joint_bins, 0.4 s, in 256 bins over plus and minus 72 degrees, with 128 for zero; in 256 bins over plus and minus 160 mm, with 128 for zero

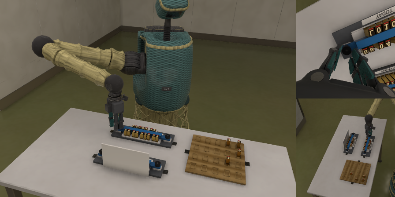R joints 137 64 48 133 104 78 -63, 529 -286 938, 0 0 -100, 84 54 1, 31. Torso joints 543. Base. Camera 1622 -180 1703, -87 4 -49, 3 100 2

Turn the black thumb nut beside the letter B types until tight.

122 127 134 127 127 130 57 71 128 128 128 128
